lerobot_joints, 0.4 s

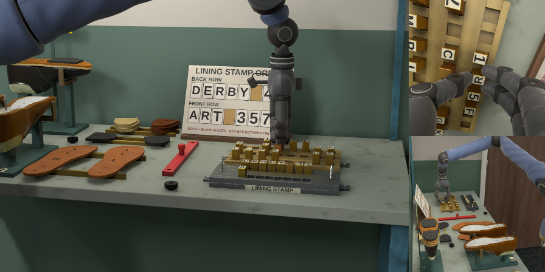R joints -21 115 -2 87 -66 24 97, 596 -850 852, 0 0 -100, 100 0 0, 12, tips 0 -17 177, 15 16 177, -15 18 179. Torso joints 531. Base. Camera -1084 -784 1294, 96 7 -25, 7 -100 -1
{"j1.pos": -20.7, "j2.pos": 115.3, "j3.pos": -2.1, "j4.pos": 86.9, "j5.pos": -66.3, "j6.pos": 24.3, "j7.pos": 96.7, "grip.pos": 8, "thumb_x.pos": 0.0, "thumb_y.pos": -17.5, "thumb_z.pos": 176.5, "index_x.pos": 15.2, "index_y.pos": 16.3, "index_z.pos": 177.4, "middle_x.pos": -15.2, "middle_y.pos": 17.9, "middle_z.pos": 178.7, "t1.pos": 530.9, "forward.pos": 0.0, "left.pos": 0.0, "turn_left.pos": 0.0}

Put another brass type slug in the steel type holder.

{"j1.pos": -16.4, "j2.pos": 117.0, "j3.pos": -4.6, "j4.pos": 88.0, "j5.pos": -67.8, "j6.pos": 26.0, "j7.pos": 89.4, "grip.pos": 0, "thumb_x.pos": 0.0, "thumb_y.pos": -11.9, "thumb_z.pos": 174.7, "index_x.pos": 15.2, "index_y.pos": 14.9, "index_z.pos": 177.1, "middle_x.pos": -15.2, "middle_y.pos": 9.7, "middle_z.pos": 175.6, "t1.pos": 531.0, "forward.pos": 0.0, "left.pos": 0.0, "turn_left.pos": 0.0}
